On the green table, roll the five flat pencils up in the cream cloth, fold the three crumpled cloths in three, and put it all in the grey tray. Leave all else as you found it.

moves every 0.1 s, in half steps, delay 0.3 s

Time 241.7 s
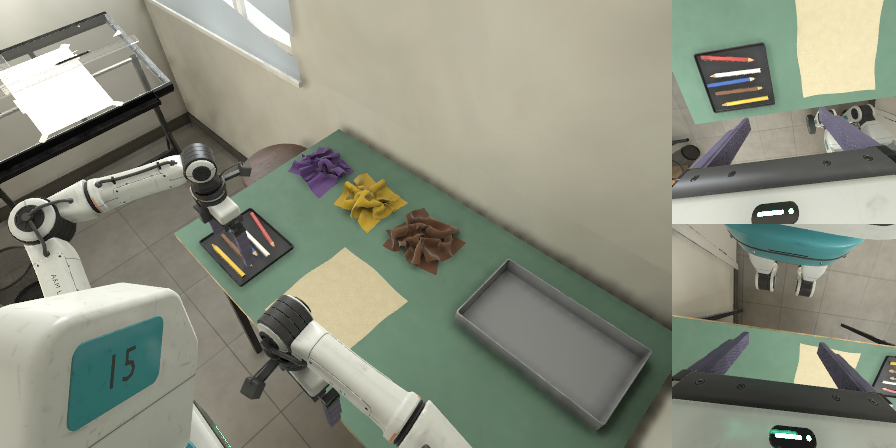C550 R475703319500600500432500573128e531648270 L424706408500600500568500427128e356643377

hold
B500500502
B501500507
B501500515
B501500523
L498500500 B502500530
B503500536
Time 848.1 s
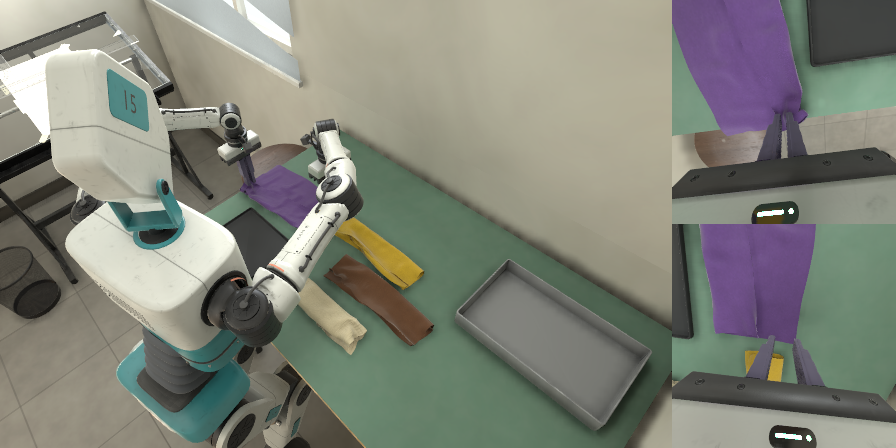C550 R482749484500600500573500569034e492670411 L410753513500600500427500431009e340672490

L500512500500500500497
L500508500
L500504500
hold
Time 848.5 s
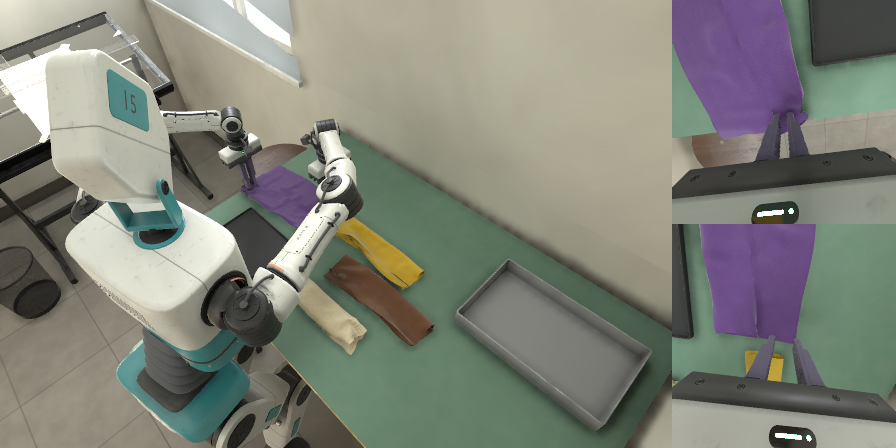C550 R482749484500600500573500569034e492670411 L410756513500600500427500431012e340674490

L502502500
L502502502500500500505
L505500505
L507500507
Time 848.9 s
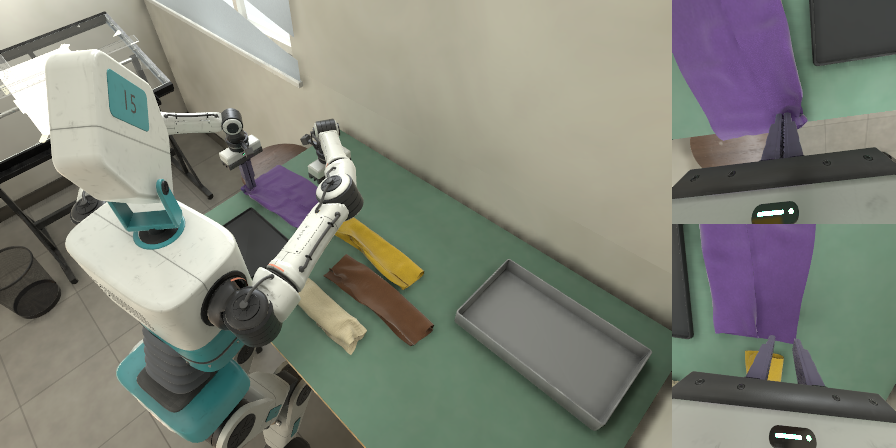C550 R482749484500600500573500569034e492670411 L410757513500600500427500431002e340674490

L509500509e510496501
L509500511500500500497e512492501
L512500515
L514500516
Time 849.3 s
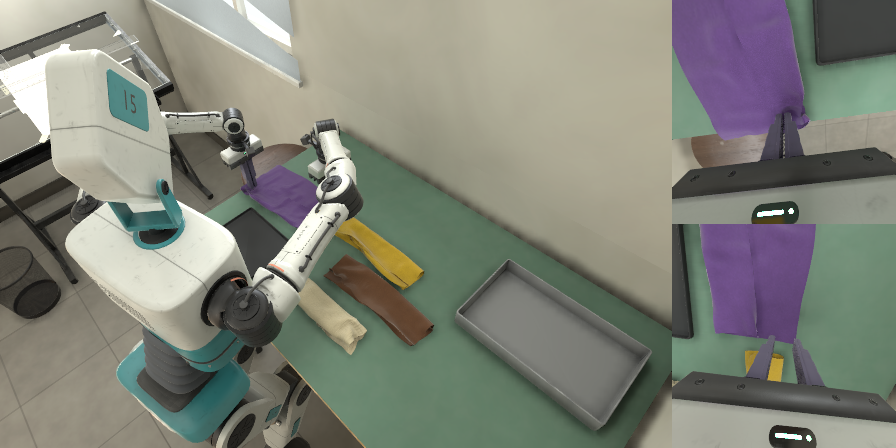C550 R482749484500600500573500569034e492670411 L411757514500600500427500431005e342674490

L514500516500500500507
L514500514
L512500513
L512500513
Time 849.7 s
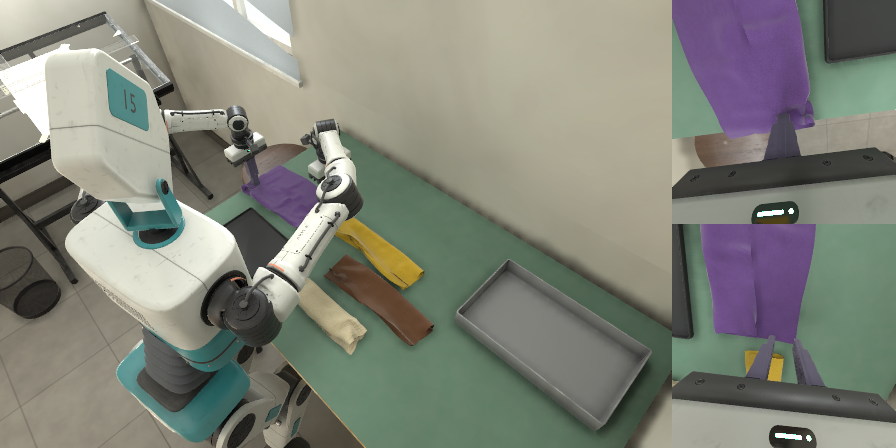C550 R482749484500600500573500569034e492670411 L413757517500600500427500431000e345674490

L511500511
L507500509
L503500506
L502500502
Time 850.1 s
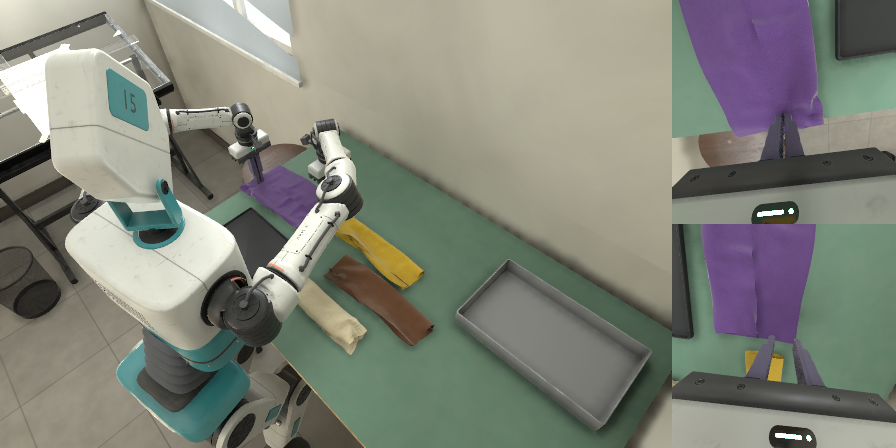C550 R482749484500600500573500569034e492670411 L416757520500600500427499431004e349675490

hold
L500496500
L500490500
L500482500
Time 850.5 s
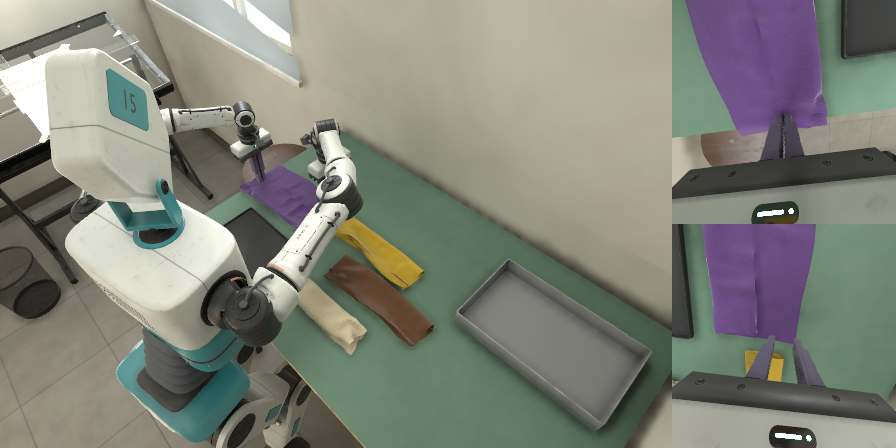C550 R482749484500600500573500569034e492670411 L417757521500600500427500431004e351675491

L500480500
L500482500
L500484500500500500504
L502488504
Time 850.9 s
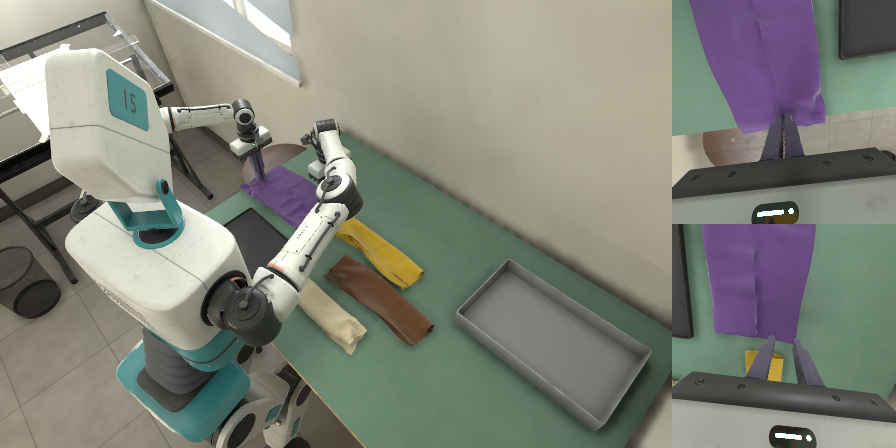C550 R482749484500600500573500569034e492670411 L417755521500600500427500431004e350674490

L507492507500498500508
L515494510502498502500
L520494516502496502514
L522494519502496502500
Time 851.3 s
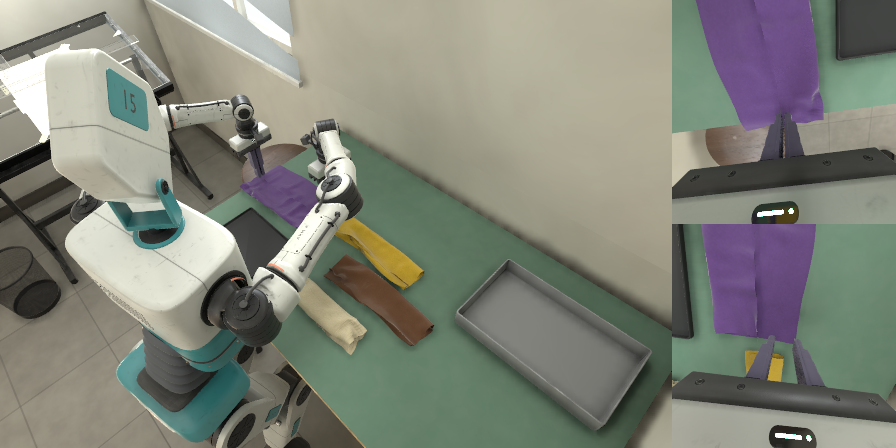C550 R482749484500600500573500569034e492670411 L418752522500600500427500431004e350673490

L525496521504496503507
L525498521504496503500
L525498521504496503505
L524498519504496502500
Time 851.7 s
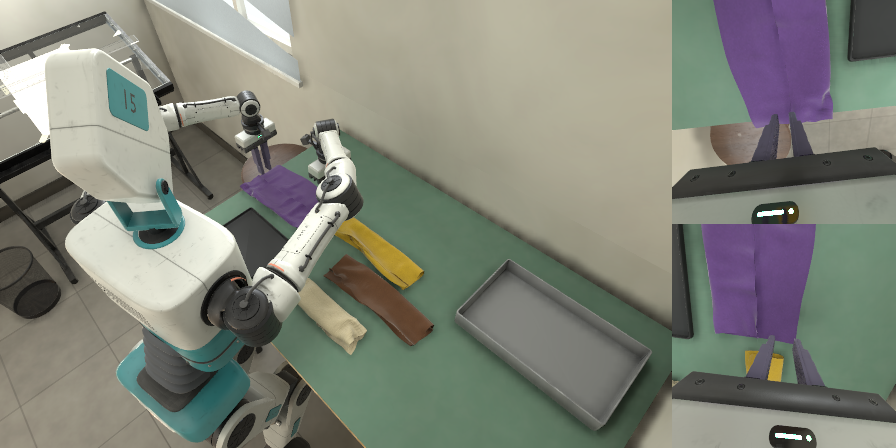C550 R482749484500600500573500569034e492670411 L422750526498600501429500429026e356673490

L522498517502496502503
L514498512502498502500
L509498509e518492496
Le506492497
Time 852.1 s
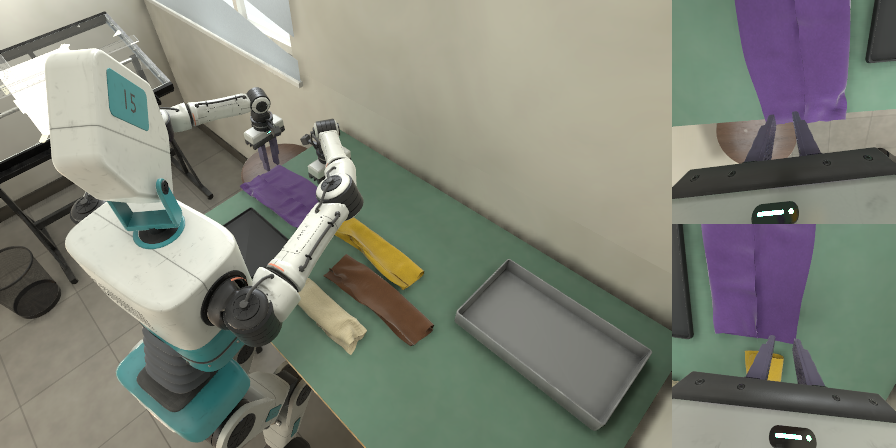C550 R482749484500600500573500569034e492670411 L428750530496600504432500427034e365673489

hold
hold
hold
R502506502 L502506504500498498500
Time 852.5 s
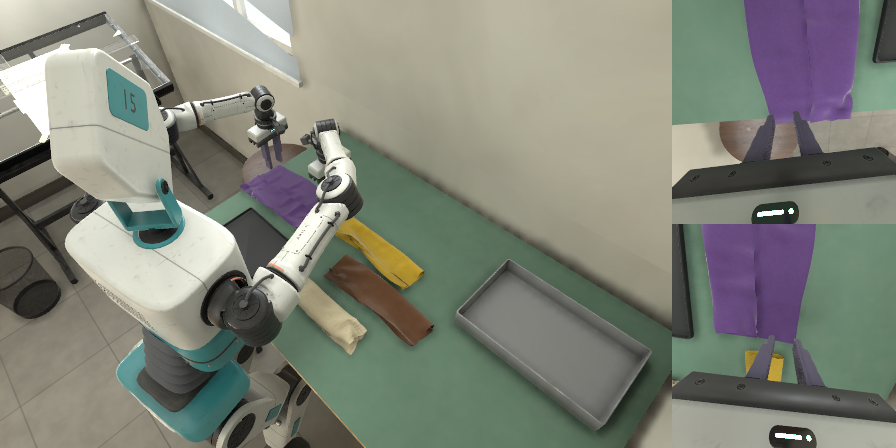C550 R482749484500600500573500569034e492670411 L429749532495600505432500427034e370673488

R503512506 L505512507498496498500
R503518508500498500500 L509518511496494497500
R505522509 L510522515495494495500
R505522509 L508522513495496495500
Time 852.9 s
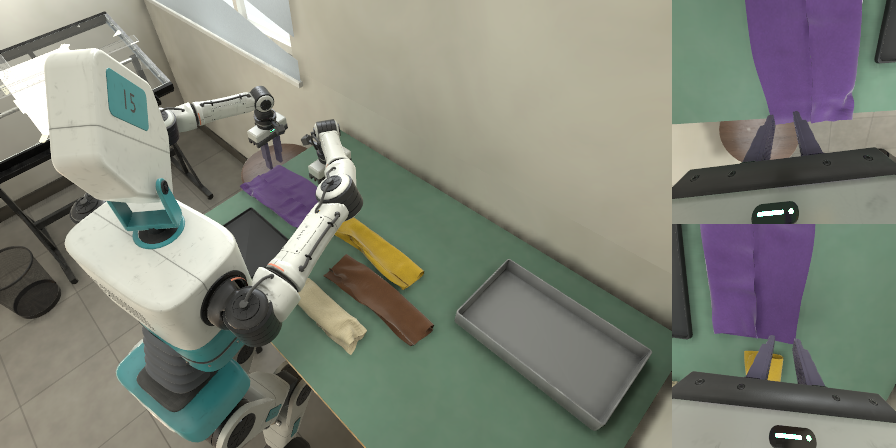C550 R482750485500600500573500569034e491670411 L429750532496600505432501426034e370673488

R503520508500498498500 L505518511496496497500
R502514504 L503516506
R500510502 L502512502
R500510500 L500508500
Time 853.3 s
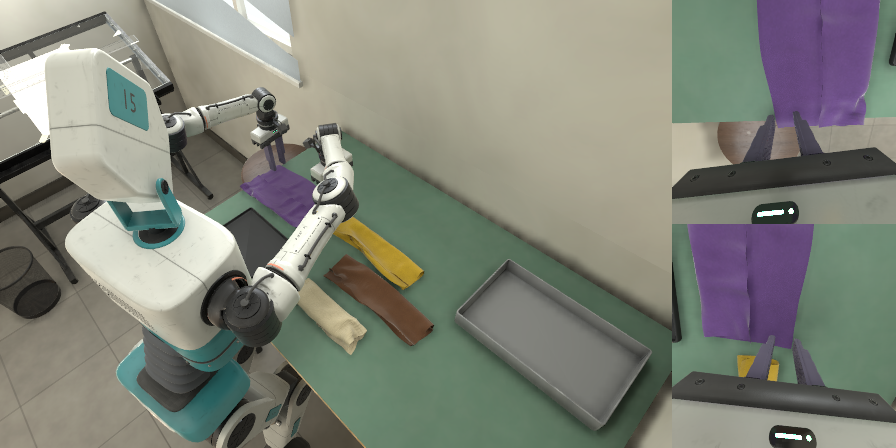C550 R483754486499600500572501569034e489674413 L431754535499600501435500424034e374678487

R500510500 L500508500
R502506500 L500506500
R500504500 L500504500
hold
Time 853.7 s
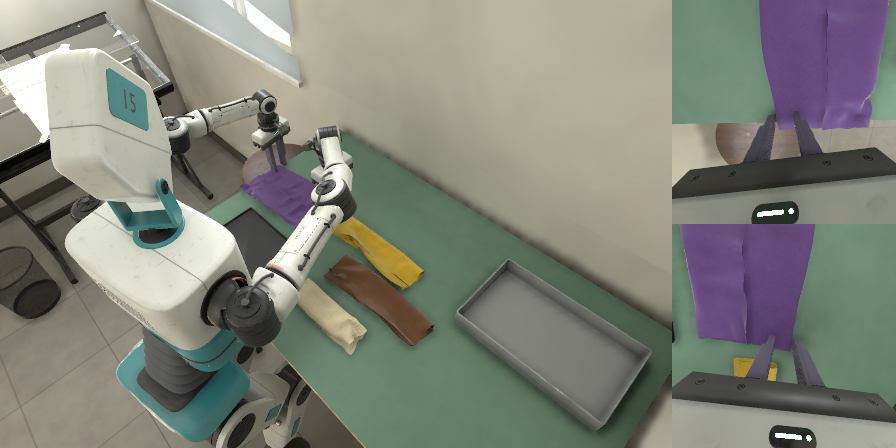C550 R483757487500600499572500570034e488676414 L432757535499600500436499423034e376680486

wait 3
L500502500
hold
hold
R500502498500500500497 L498502500500500498496
R498502498 L498502498
R498502496500500500496 L498502496500500500500
R496502497 L498502496
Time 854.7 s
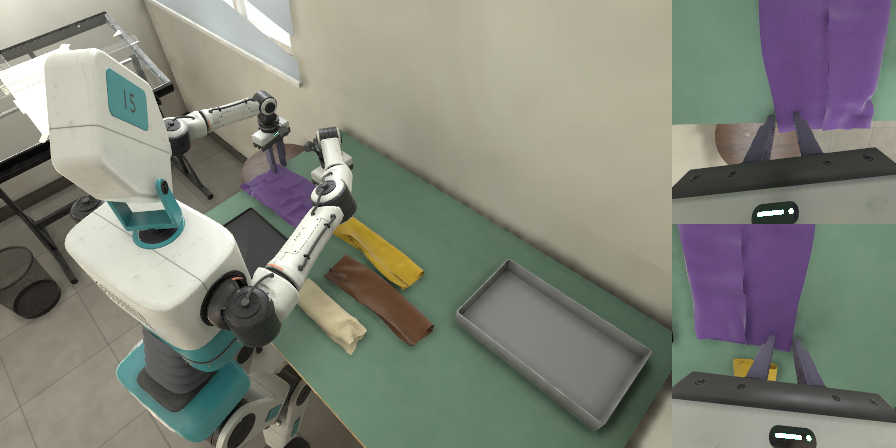C550 R483758487500600500572500570034e488676414 L432758535499600500436499423034e376680486

R496502497 L498502496500500500496
R498502496500500500496 L496502497
R498502496 L498502498500500500496
R498502498500500500496 L498502498
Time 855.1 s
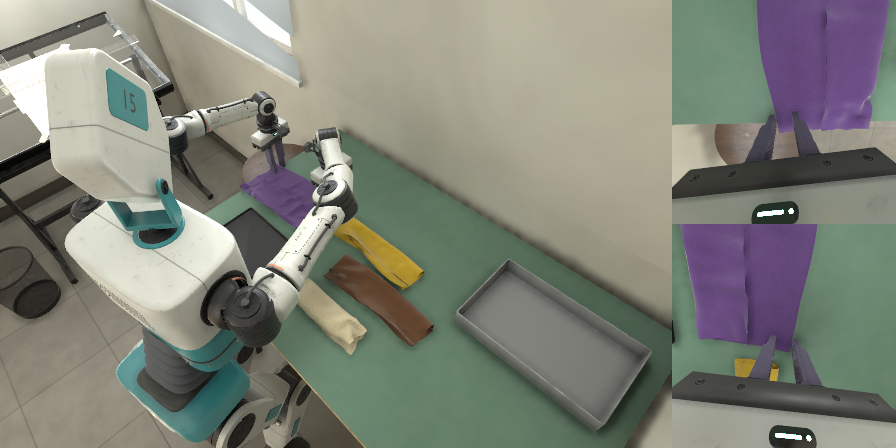C550 R482758486500600500572500570029e489676413 L431758535500600500436500423030e374680487

R498502496 L498502498500500500496
R498502496500500500496 L496502497
R496502497 L498502496500500500496
R496502497500500500496 L498502496
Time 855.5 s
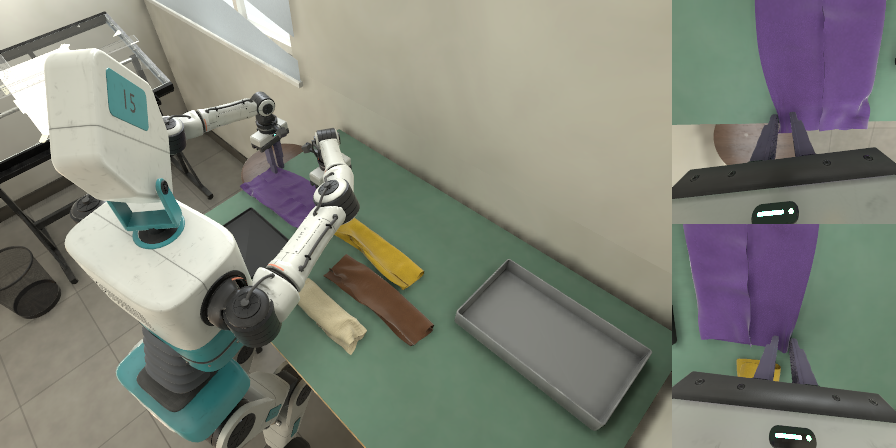C550 R482758486500600500572500570021e490675413 L431758534500600500436500423022e373680488

R496502497 L495502495500500500496
R495502495500500500497 L493502493
R493502495 L496502497500500500497
R498502498500500502497
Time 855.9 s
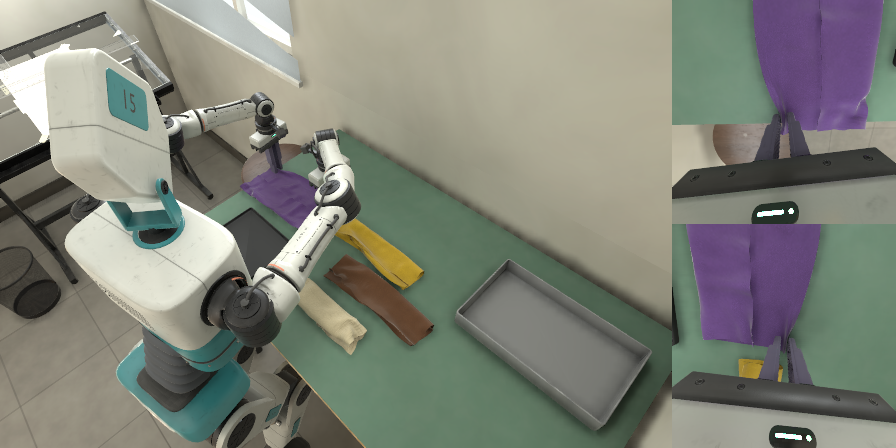C550 R481758485500600500572500570013e490675412 L430758533500600500436500423014e371679488

L500502500500500500497
R502502502500500500497
hold
hold
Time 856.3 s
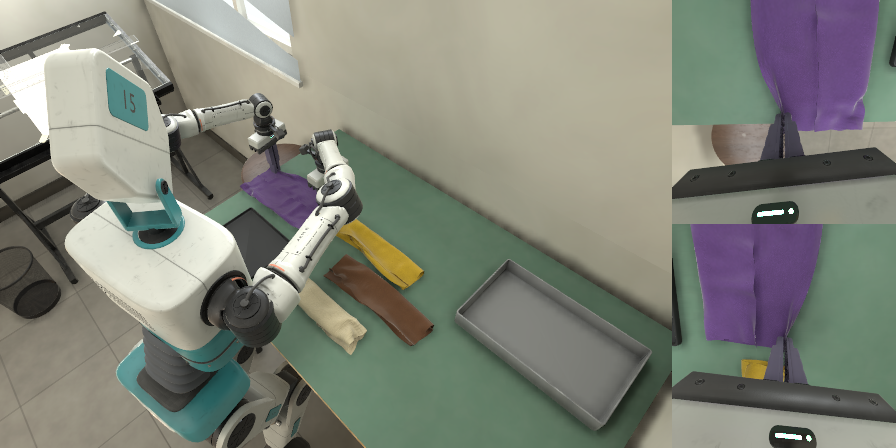C550 R480758484500600500572500570004e491674412 L429758532500600500436500423004e369679488

R500498500503500496500 L500498500502500496500
R502494500507500493500 L502494500505500493506
R502488500509500491506 L502488498509500491500
R500486500509500491500 L500484498509500491500
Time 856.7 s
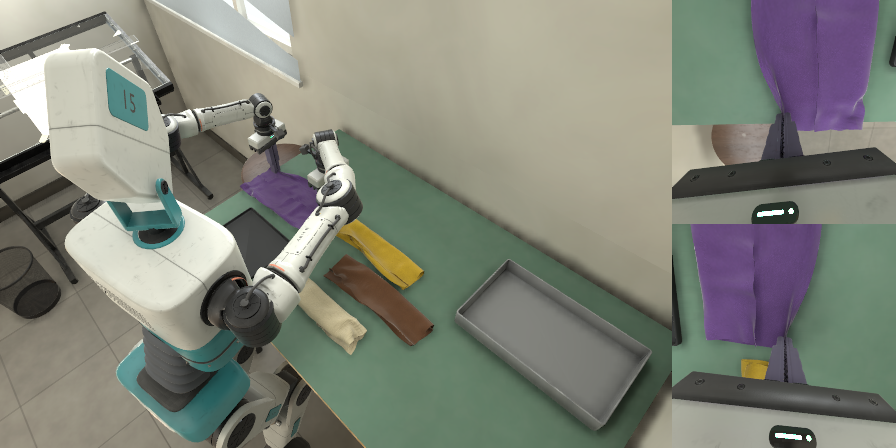C550 R480758484500600500572500570002e491674412 L429758532500600500436500423002e369679488

R498484498510500487500e509464487 L500482498510500487500e452480504
R498484496514500484500e508456485 L500482496516500482500
R497480494518498482500 L497482492518502482500
R495480495518498482500 L495482491516502482500
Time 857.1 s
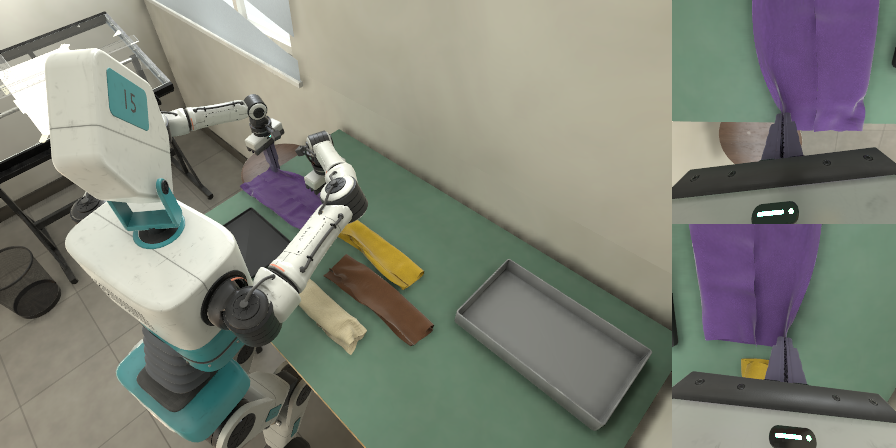C550 R480756484506600506571491570002e494670409 L429756532506600506436508423003e361677490

R493482493516500482500 L495482491516500482500
R493482491516500482500 L493480491518500482500
R491482489518498482500 L492482487518502482500
R488482487516500482500 L490482485518502480500
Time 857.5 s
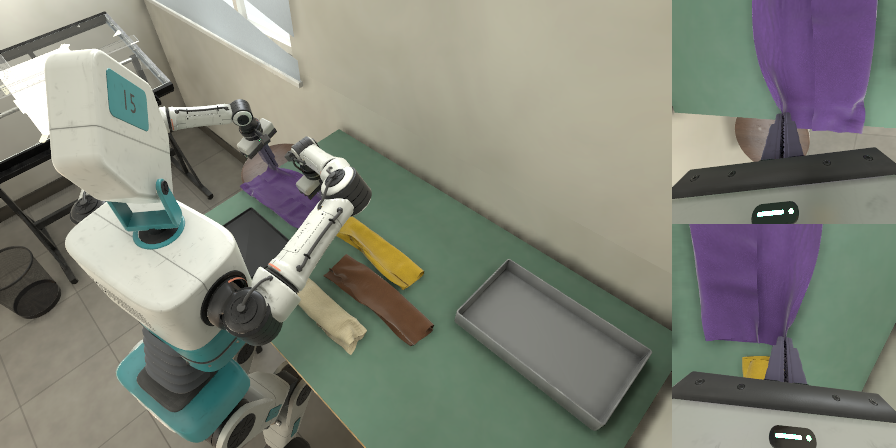C550 R480752483520596519568473568003e496661406 L429752531519596519438527426003e347673490

R486484488516500480500 L488484485518502480500
R486486486518500480500 L486486484516500482500
R486486484518500480500 L484488482516500482500
R484488484516500480500 L482490482518502482500
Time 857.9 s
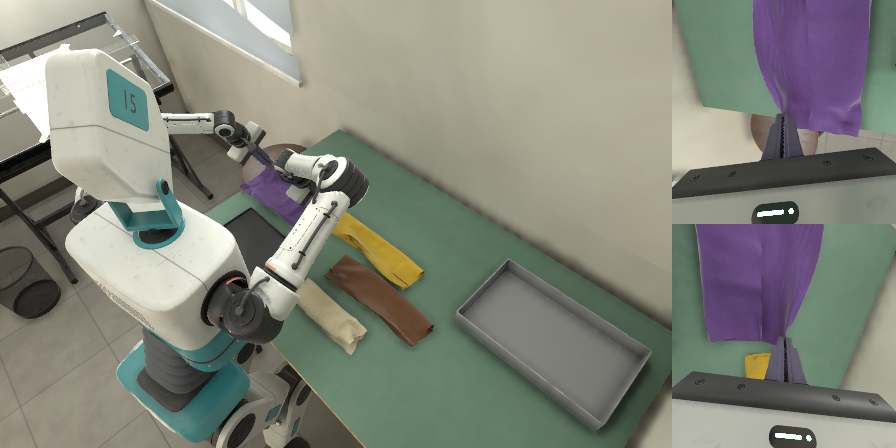C550 R478748481532589531563455564003e494653405 L427747528533589532443545432003e333673488

R482492484516500482500 L482492482518502482500
R482496482516500482500 L482494482516500484500
R482498482 L482498482
R482500482500500498500 L482500482
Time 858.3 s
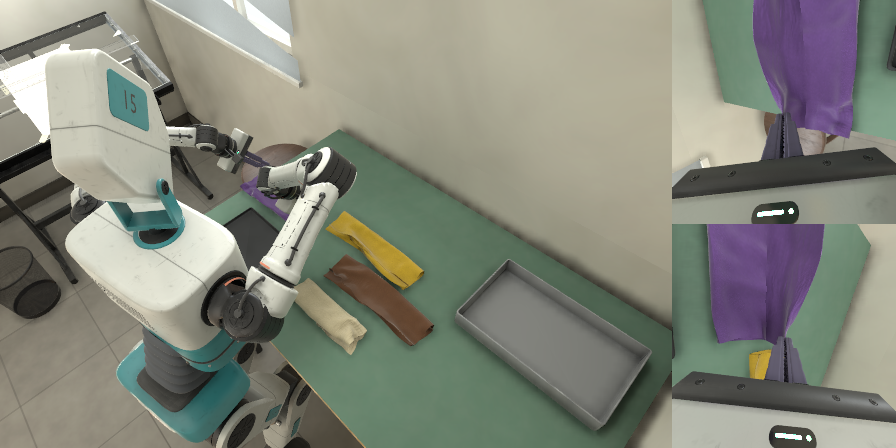C550 R474745477545578543554438557003e487647406 L423744524545578543450562439003e320675484

R482502482496498502500 L482504482498502504500
R482504484496498502500 L482506482497502504500
R484508484496500502500 L482508484497500504500
R484512484495500505500 L484510486497500504500
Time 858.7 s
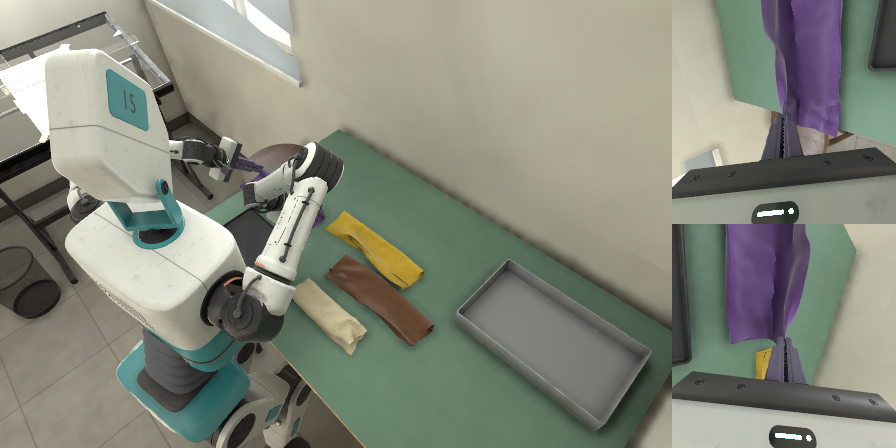C550 R470744473551572548549430552003e482646409 L419744520551571548455570444003e312678480

R486512486491500509500e502504500 L484514488491500509500e502488502
R487512490486500514500e515498492 L486516488488502516500
R489514491484498518500 L489514489486502518500
R491516491484498518500 L491516491484500518500
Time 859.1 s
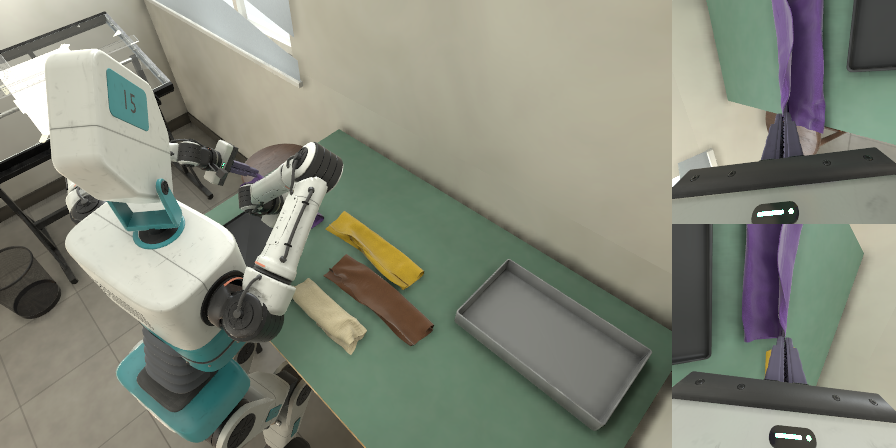C550 R467745470549574546550432554003e482647409 L416745517549574546453567443003e309678479

R493516491484500516500 L493514493484500516500
R493514495484500516500 L493514493484500516500
R493514495484498516500 L493516495484500516500
R498514496486498516500 L498514496486502518500
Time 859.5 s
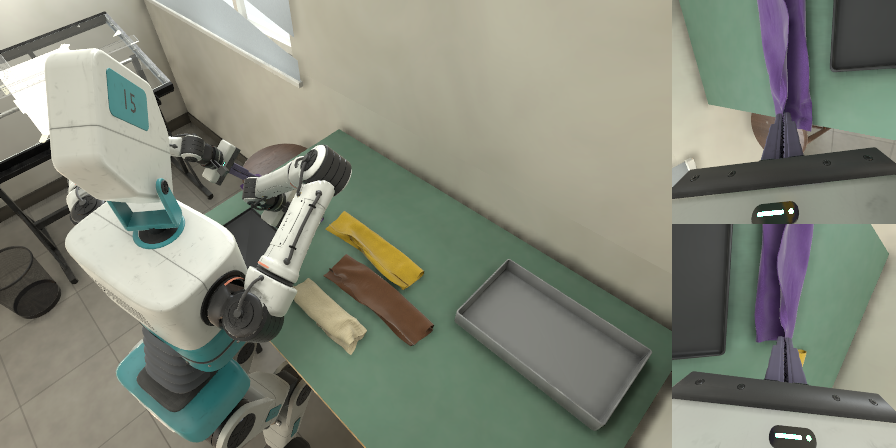C550 R464749467539584537557446562003e487647407 L412749514539584537444554437003e313675481

R498514498486500516500 L498512498486502518500
R498512498484500518500 L498512500484500516500
R498510498484500518500 L500512500484500516500
R500510500486500516500 L500510498486500516500
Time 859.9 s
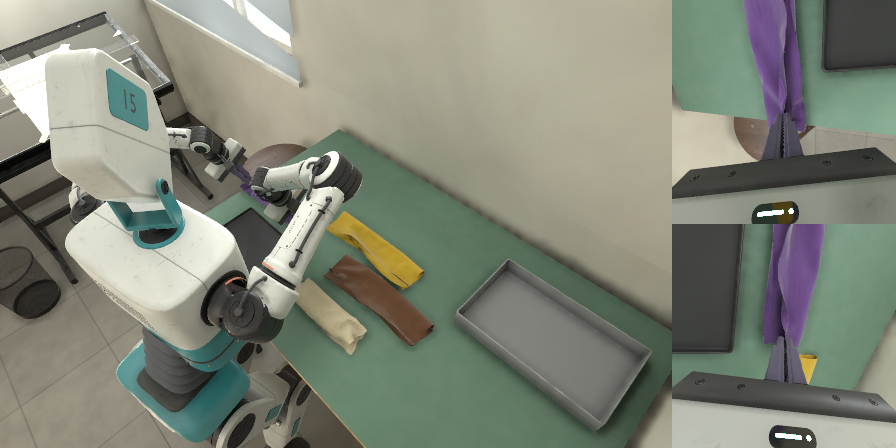C550 R462752466528592527562461568003e492651405 L411752513528592526438539432003e320673484

R500506500491500509500
L500502500498500502500
hold
L500500500
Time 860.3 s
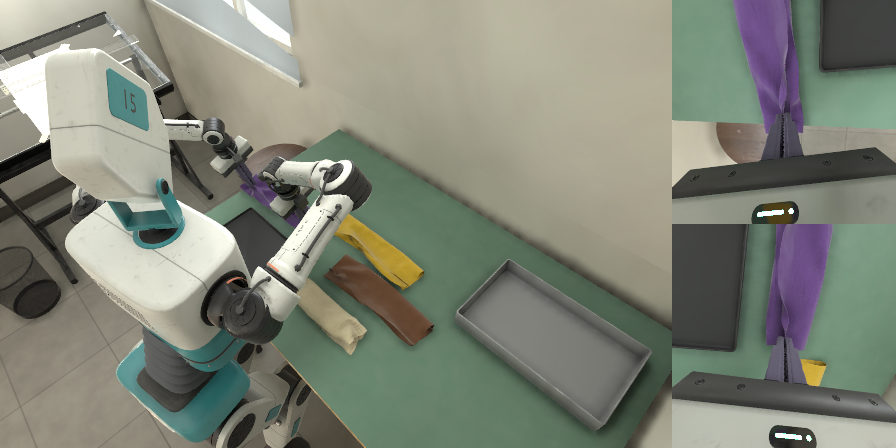C550 R462754466516598515566478572003e496656404 L411754512517597515434522428003e328672487

L500500500498500502500
R500502500495500505500 L500500502495500507500
R500504500491500509500 L500502502491500509500
R502506502489500511500 L502502502489500511500
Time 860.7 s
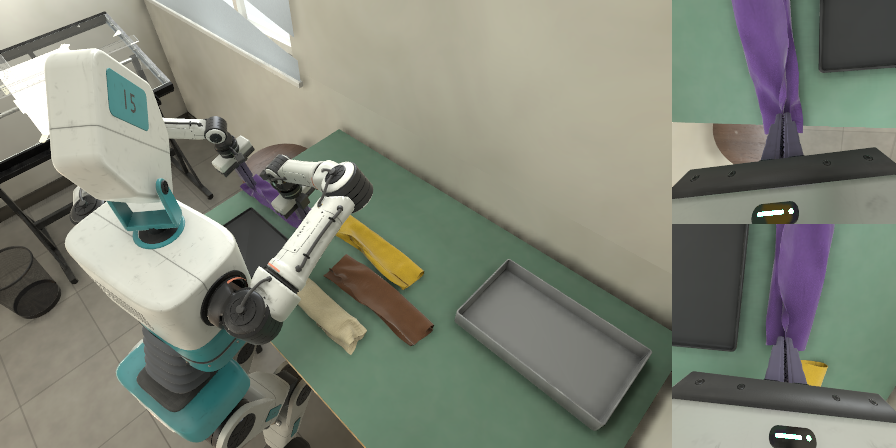C550 R462754466515598514566480572003e496657404 L411755512516598514434521428003e329672487

R500506502489500511500 L502500500491500511500
L502500500495500507500
hold
R500500500
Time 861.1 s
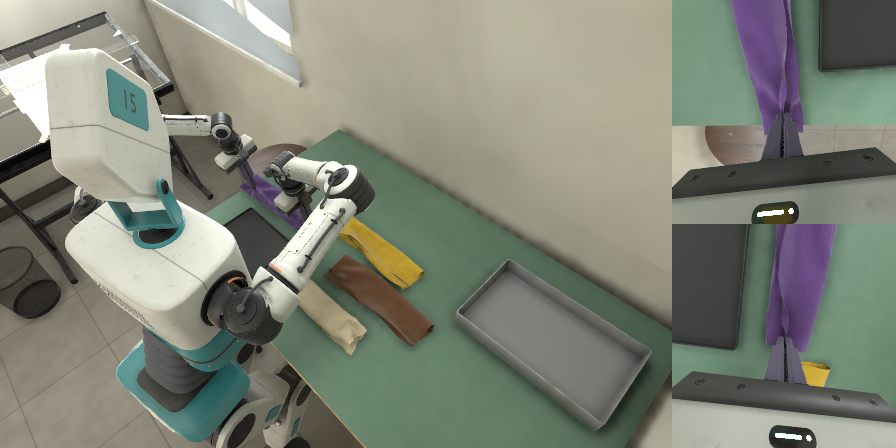C550 R462755466510599510567486573003e498659404 L411755513510599509433514427003e334672488

hold
R500500500500500502500
R500500500
R500500500500500500522 L500500500500500500521
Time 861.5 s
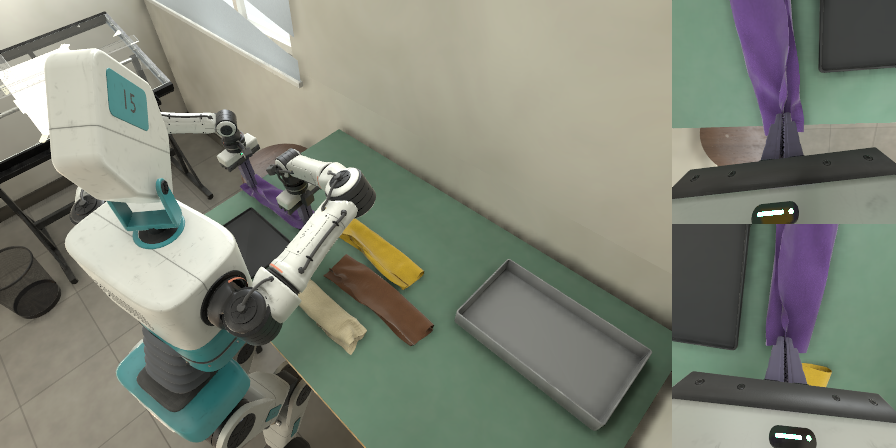C550 R462756466507600506568491573003e498661405 L412755513506600506433509427003e336672489

hold
hold
hold
hold
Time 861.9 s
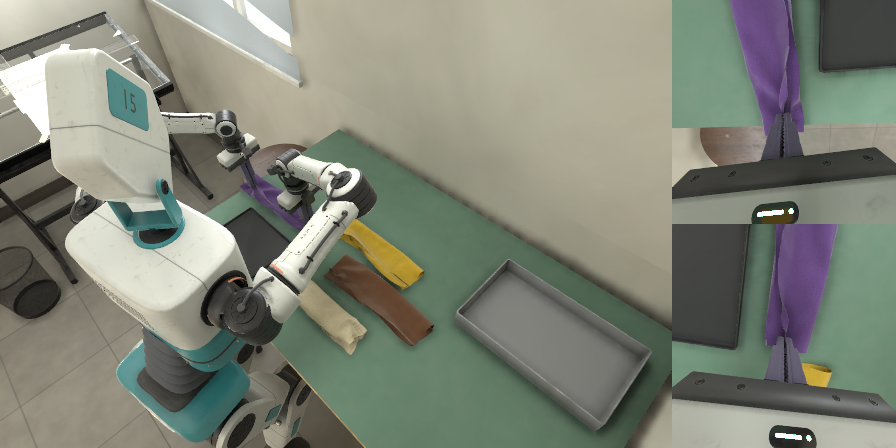C550 R462756466506600506568491573003e498661404 L412755513506600506433509427003e336672489

hold
hold
hold
hold
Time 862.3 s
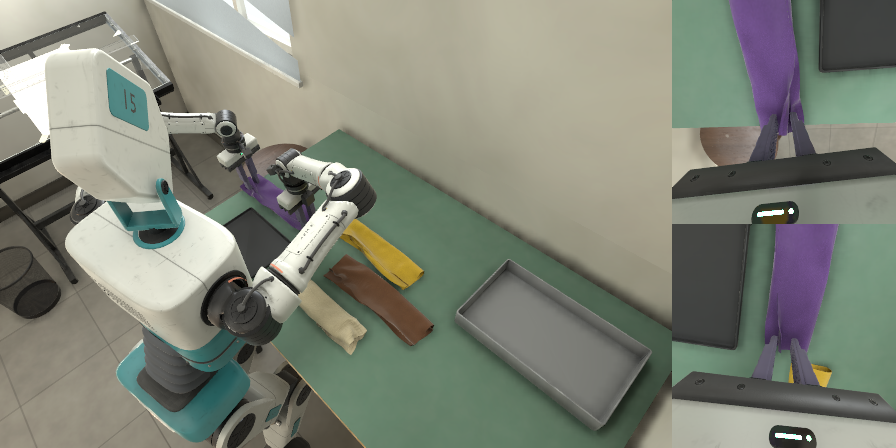C550 R462756466506600506568491573025e498661404 L412755513506600506433509427024e336672489

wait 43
R500502498496500502500 L498500500497500504500
R498502496493500507500 L496500498493500507500
R495502495491500509500 L494500497491500507500
R495502493493500507500 L491500495493500507500
R493500493497500504500 L491500493497500504500
R491500491 L491500491e496492498
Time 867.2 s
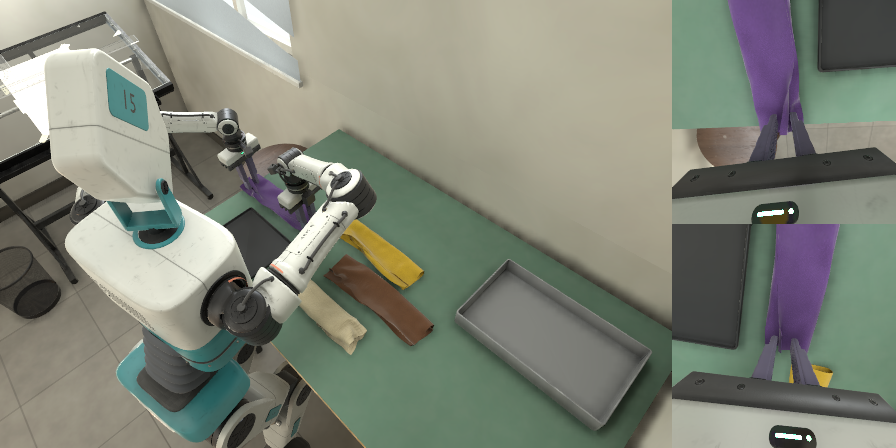C550 R462756466505600504568494573025e498662405 L411755513504600504432506427024e338672489

R489500489 L489498489
R489500489 L487498490
R489494489 L487496490
R489492489 L491492491
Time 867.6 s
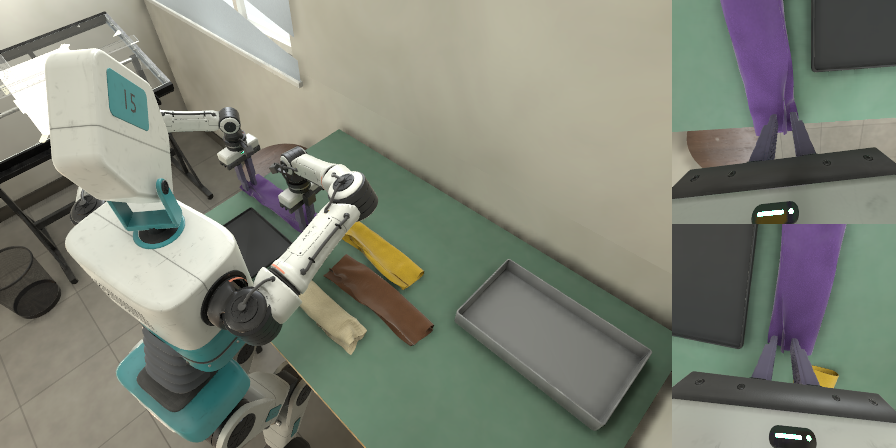C550 R460756464500600500568500573025e499663404 L409755511500600500432500426024e339671489

R491494491 L491494491
R491498493 L491498491
R491502493 L491502493
R491504493 L493506493
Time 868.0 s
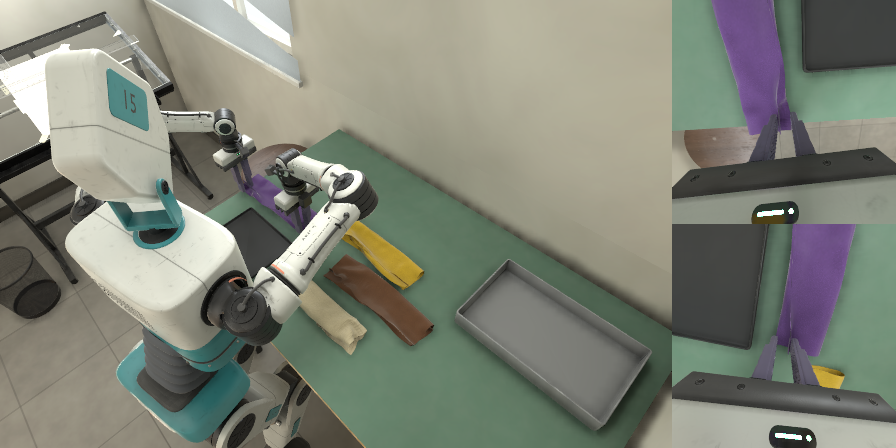C550 R458755461500600500568500573025e499662404 L407754509500600500432500426024e336670489

R493506493 L493510493
R495506493 L493510495
R495508495e496496502 L495510495
R496506497 L498510496
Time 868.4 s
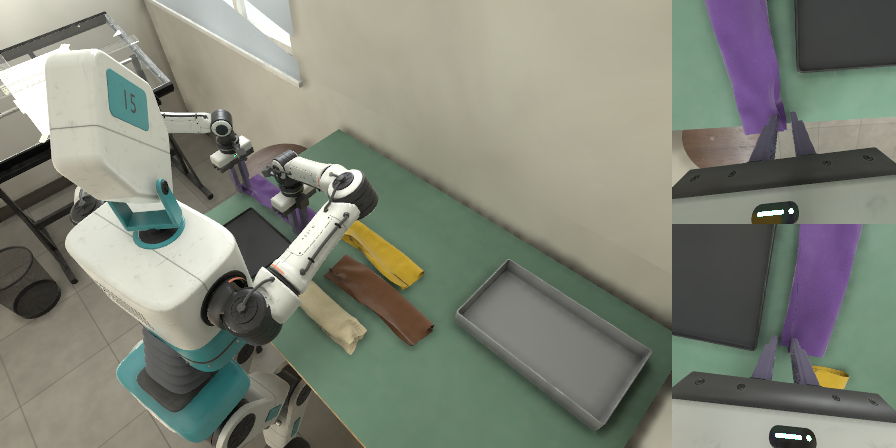C550 R456755460500600500568500573025e499662404 L405754507500600500432501426024e333671488

R498504498 L498508498
R500502498 L498504498
R500496498 L498496498
R498490500 L498490500
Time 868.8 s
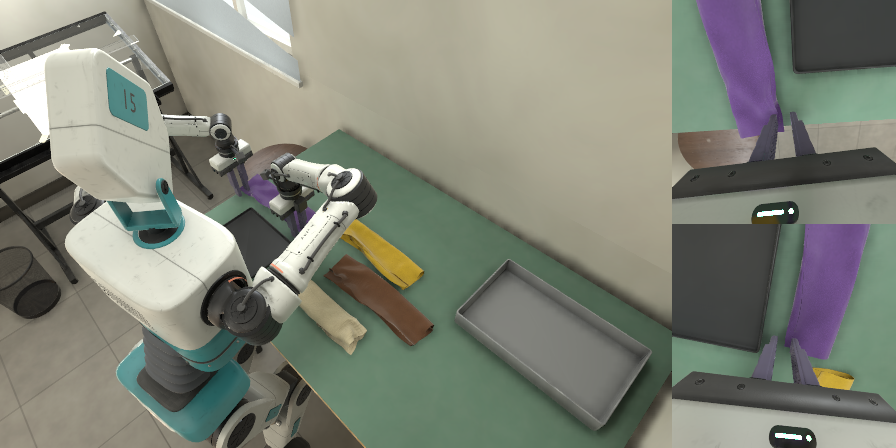C550 R455757459500600500568500573025e498661404 L404756506500600500432500426024e332671488

R498484500 L500482500
R500480498 L500478498
R500476498 L500476498
R500476500 L500478500
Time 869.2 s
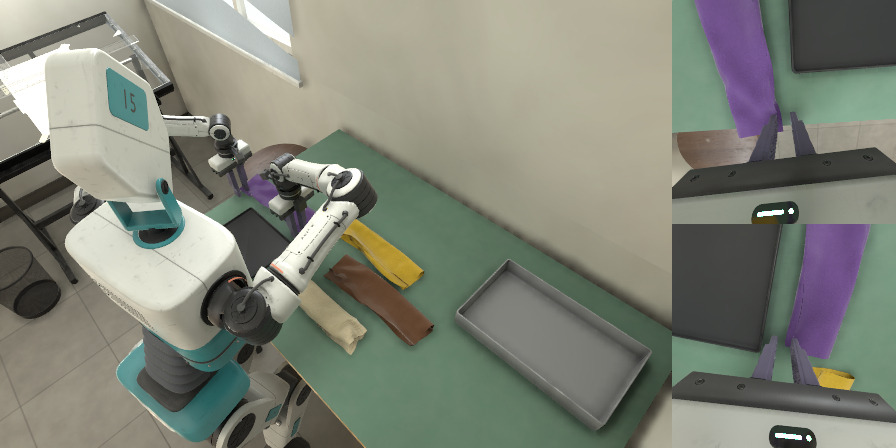C550 R455756458500600500568500573025e499661404 L403756506500600500432500426024e332671488

R500478500 L500478502
R500478502 L502478502
R502476502 L504476502
R502474502 L504476503
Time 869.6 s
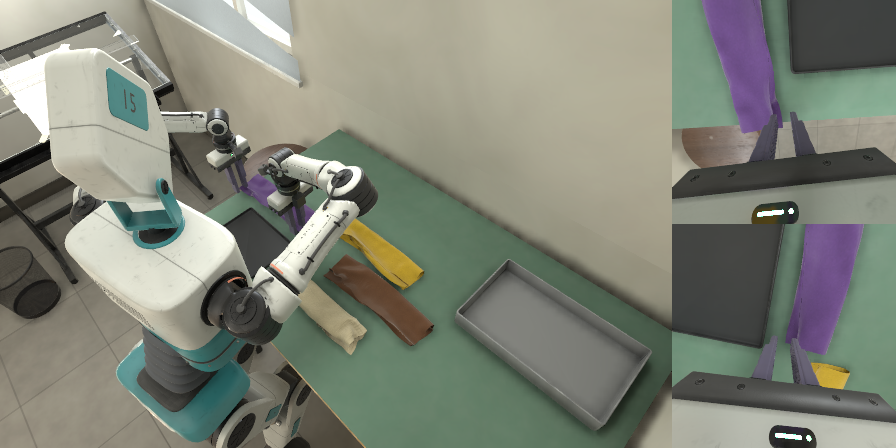C550 R454751458500600500568500573025e499658403 L403751505500600500432500426024e331670487

R502476504 L505478505
R504480503 L505482505
R502484502 L502486504e506488499
R500490502 L502490502
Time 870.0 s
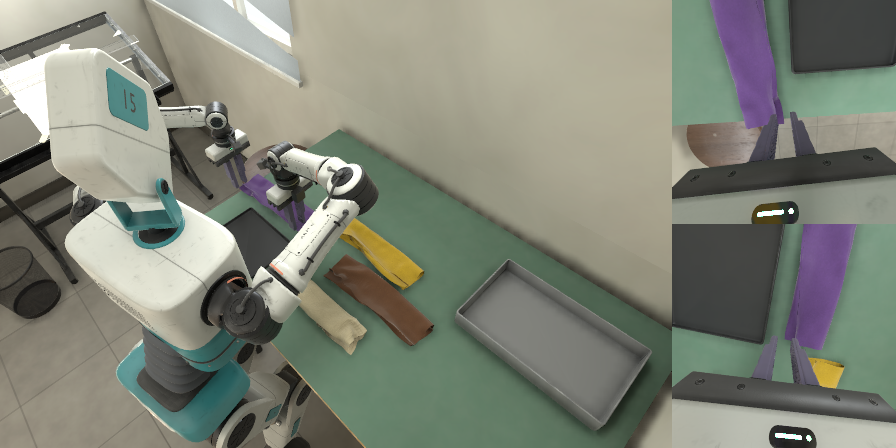C550 R455746459500600500568500573025e499656402 L404745506500600500432500426024e331668487

hold
R500498500
L500500500
hold
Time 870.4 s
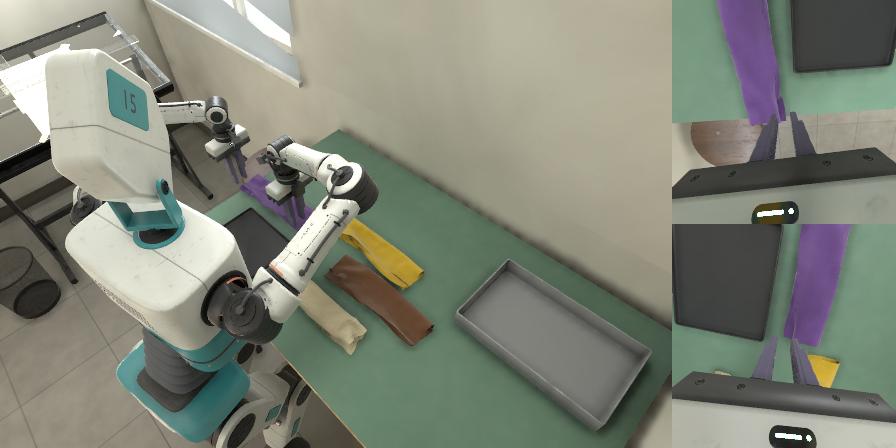C550 R455742459500600500568500573025e499654401 L404742507500600500432500426024e332666487

R500502500500500500503 L500500500500500500504
R502506504 L502504504
R503510506500502498510 L503510506500500500511
R505516509502504498500 L503516510502500498500
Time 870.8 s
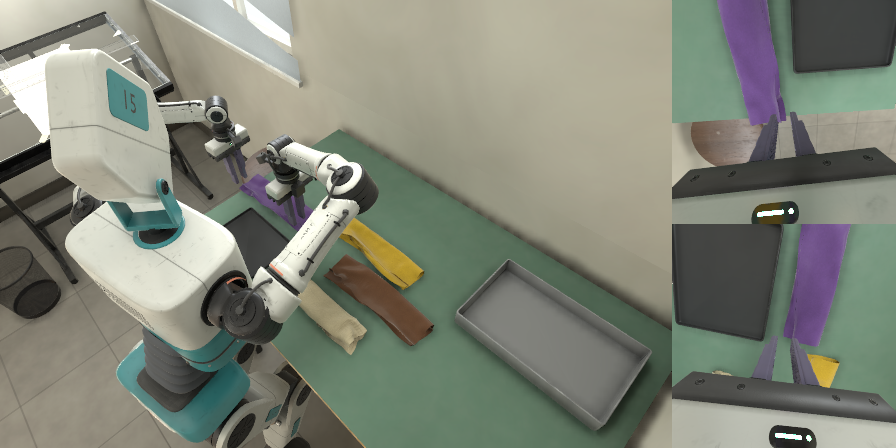C550 R455742459500600500568500573025e499654401 L405742507500600500432500426024e332666487

R506520513504504498518 L504520516504500498519
R506524515504504498500 L506524517504500498500
R506526513502504498503 L508526515502500498503
R505524511502504498500 L505524511502500498500
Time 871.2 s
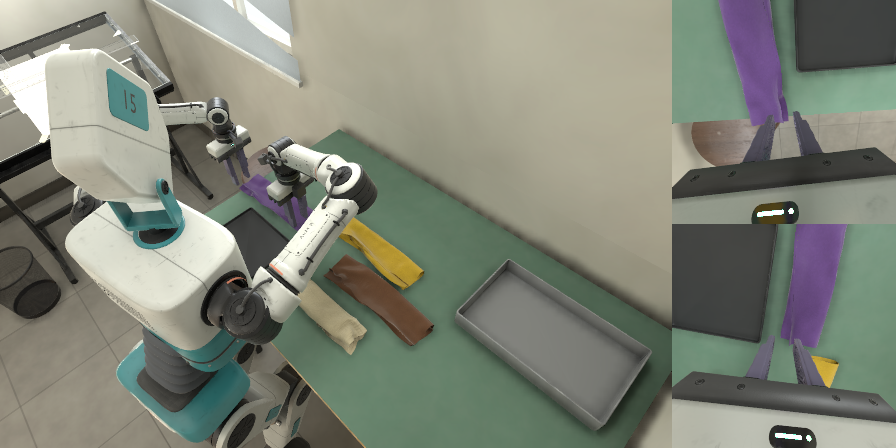C550 R456744460501600501569499572035e499655402 L405744508501600501432501426035e333667487

R503520510 L503522508
R500518504 L500518504
R500518500 L500516500
R502518500 L500516500
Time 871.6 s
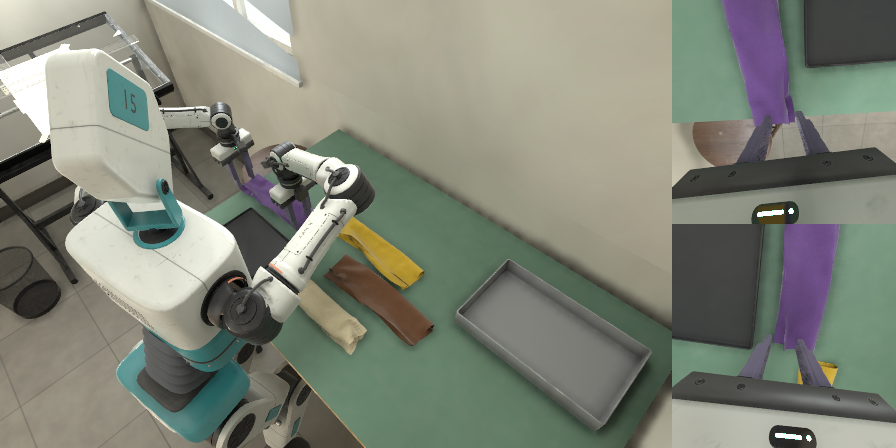C550 R457750464503600502571496570046e497658404 L406750512503600502432504426046e334669488

R500516500 L500516500
R500514500 L500516500
R500514500 L500516500
R500514500 L500514500
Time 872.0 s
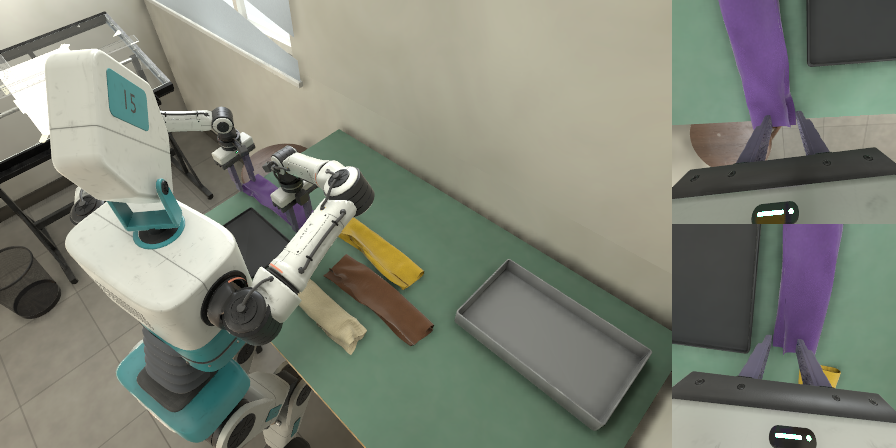C550 R458754464503600502571496570046e497660405 L407754512503600503432504426046e334671488

R500512500 L500510500
R500508500 L500506500
R500504500 L500504500
L500504500
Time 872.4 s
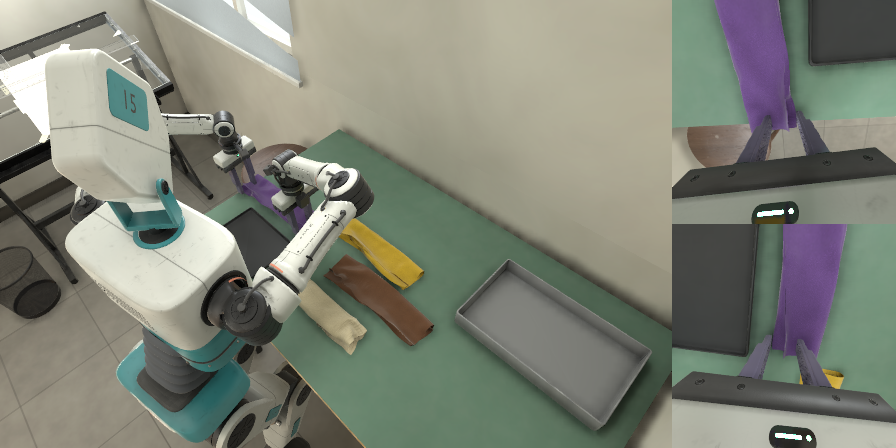C550 R457757464503600502571496570046e497662406 L407757512503600503432504426046e335672489

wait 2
R502502502500500500497 L500502502500500500497
R502502504500500500494 L502502502500500500504
R504502503 L502502504
R504502503 L502502504500500500495
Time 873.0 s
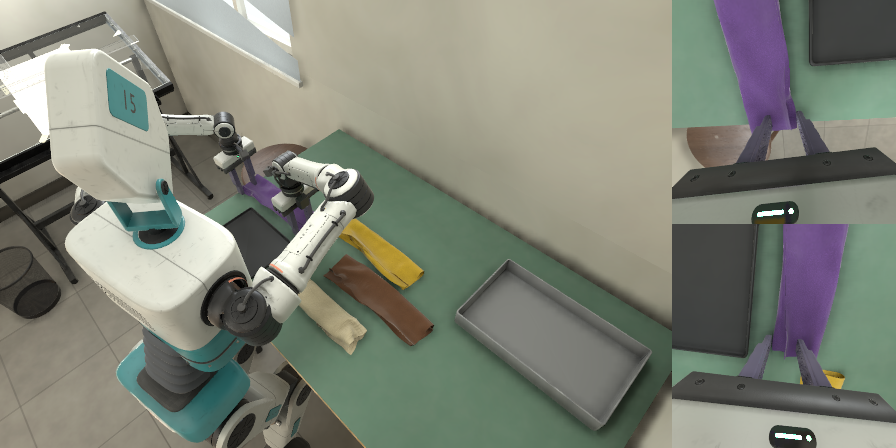C550 R457758464503600503571496570046e497663406 L407758512503600503432504426046e335673489

R504502503500500500494e498496500 L504502503
R502502504500500500494e496492500 L504502503500500500496
R502502504500500500495e498496500 L504502503
R502502502500502500494e502504500 L502502504500500500497
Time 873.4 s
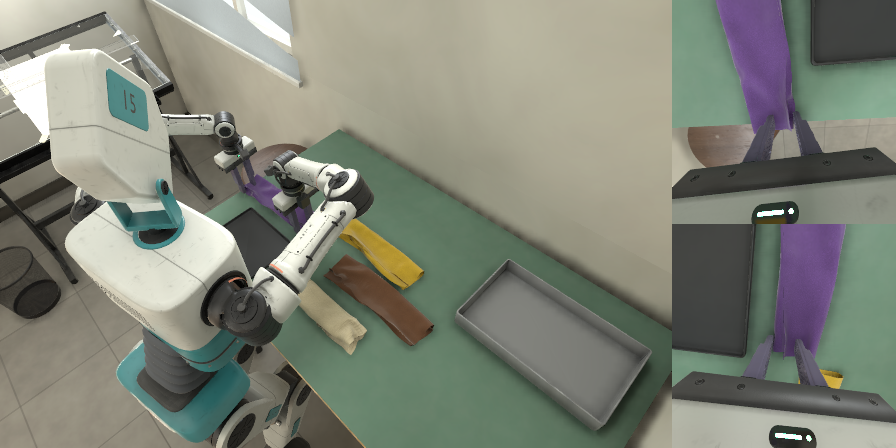C550 R458758464503600503571496570040e497663406 L407758512503600503432504426035e335673489

R502502502e502504500 L502502504
R502502502500500500496 L504502503500500500496
R504502503 L504504503
R504502503498500500496 L502502504500500500496
